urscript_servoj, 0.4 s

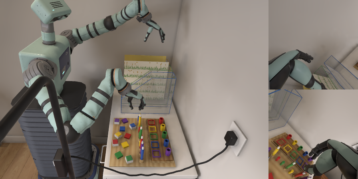R joints 40 52 -11 120 86 -120 81, 500 -271 249, 4 0 -100, 100 0 4, 25, tips 13 20 105, 20 58 106, 5 59 105. L joints 113 31 -55 59 106 -117 87, 601 36 489, 0 0 -100, -100 0 0, 81, tips 13 10 103, 18 -89 104, 3 -90 105. Torso joints 274. Camera 444 -965 799, 5 84 -54, 100 -3 5
servoj([0.7062, 0.9127, -0.1972, 2.0871, 1.4971, -2.0991, 1.4108]) # right
rq_move(175) # right
set_thumb([0.013, 0.020, 0.105]) # right
set_index([0.020, 0.058, 0.106]) # right
set_middle([0.005, 0.059, 0.105]) # right
servoj([1.9645, 0.5481, -0.9559, 1.0249, 1.8482, -2.0422, 1.5154]) # left
rq_move(0) # left
set_thumb([0.013, 0.010, 0.103]) # left
set_index([0.018, -0.089, 0.104]) # left
set_middle([0.003, -0.090, 0.105]) # left
set_torso([0.274])

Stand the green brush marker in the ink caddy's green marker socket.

servoj([0.6590, 0.8354, -0.2173, 2.0069, 1.3314, -1.9795, 1.2794]) # right
rq_move(174) # right
servoj([1.9647, 0.5474, -0.9554, 1.0222, 1.8475, -2.0414, 1.5133]) # left
